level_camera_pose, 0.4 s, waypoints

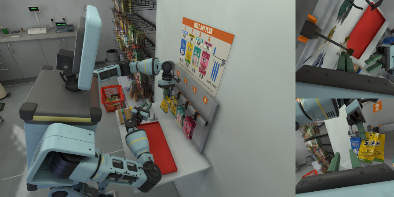R -1 654 824, 46 -11 88, 88 -1 -47, 30. L 119 628 864, -5 96 -29, -81 -21 -55, 2. Base. Camera 1674, 0 59 80, 100 0 0
R500663456546489588588499453030 L530657466495596471419479445002 B500500500

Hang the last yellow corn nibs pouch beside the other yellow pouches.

L531658467495596471419479445000
